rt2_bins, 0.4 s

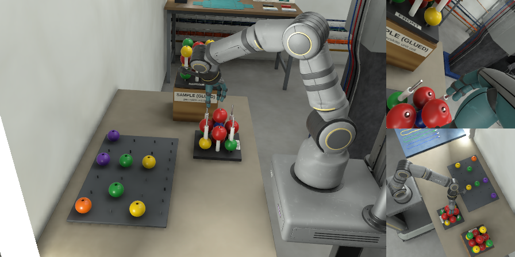R 361 -264 196, 0 -2 -100, -56 -83 1, 54, tips 13 6 104, 18 72 105, 3 72 105. Base. Camera 396 811 747, 3 -85 -53, -100 -6 4

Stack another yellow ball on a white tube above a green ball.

0 189 170 112 122 128 133 89 128 129 128 128 128 128 128 128 128 128 128 128
